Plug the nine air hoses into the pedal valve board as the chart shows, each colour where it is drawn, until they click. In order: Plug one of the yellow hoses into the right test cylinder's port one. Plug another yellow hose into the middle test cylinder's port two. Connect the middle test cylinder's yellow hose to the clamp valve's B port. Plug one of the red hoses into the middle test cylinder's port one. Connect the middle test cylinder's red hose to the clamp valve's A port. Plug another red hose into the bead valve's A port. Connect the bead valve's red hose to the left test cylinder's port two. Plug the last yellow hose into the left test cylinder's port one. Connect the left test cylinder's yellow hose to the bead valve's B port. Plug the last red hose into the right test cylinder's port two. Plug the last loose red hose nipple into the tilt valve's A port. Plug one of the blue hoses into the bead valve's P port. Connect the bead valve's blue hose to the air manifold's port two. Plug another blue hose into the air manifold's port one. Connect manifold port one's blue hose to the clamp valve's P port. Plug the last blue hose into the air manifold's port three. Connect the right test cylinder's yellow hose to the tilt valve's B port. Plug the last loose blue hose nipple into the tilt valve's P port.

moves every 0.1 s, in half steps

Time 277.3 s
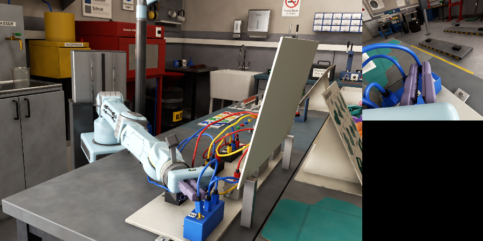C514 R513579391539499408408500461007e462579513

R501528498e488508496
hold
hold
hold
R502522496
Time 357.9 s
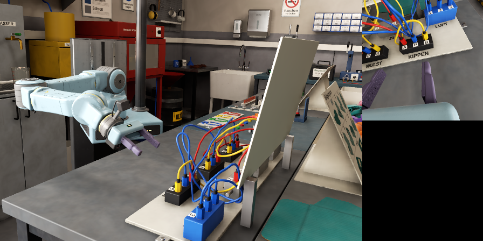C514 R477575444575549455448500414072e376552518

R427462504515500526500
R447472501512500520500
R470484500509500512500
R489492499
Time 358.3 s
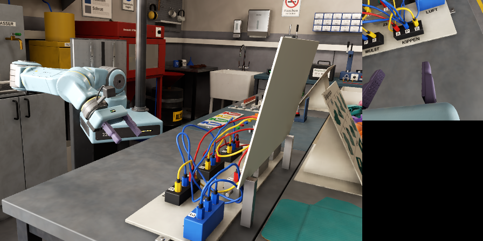C514 R465569445566563460448500414072e372539521

hold
hold
R500500500
hold
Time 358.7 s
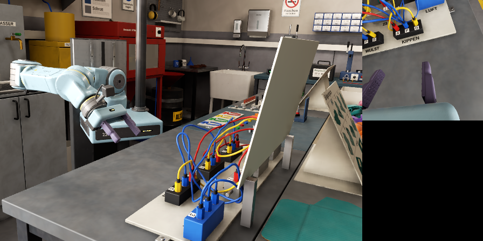C514 R465569444566564461448501414072e372539521

hold
hold
hold
hold
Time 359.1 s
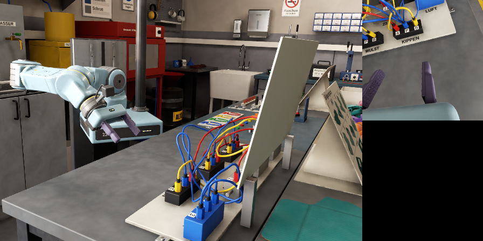C514 R465569444566564460448501414072e372539521

done
